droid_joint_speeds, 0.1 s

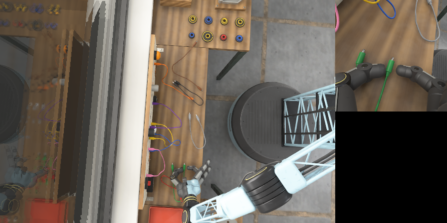R joints -32 91 10 60 125 -69 58, 691 278 9, 10 -70 -71, -97 -23 9, 18, tips 0 -22 157, 30 125 157, 0 19 160, -30 122 159. Torso joints 807. Base. Camera 793 118 1467, 0 -9 -100, -100 -3 1

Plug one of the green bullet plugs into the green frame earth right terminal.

[0.00, 0.01, 0.00, -0.01, 0.00, -0.01, 0.00, 0.93, 0.000, 0.000, 0.000, 0.000, 0.000, 0.000, 0.000, -0.018, 0.004, 0.000, 0.000, 0.000, 0.000, 0.000, 0.000, 0.00]
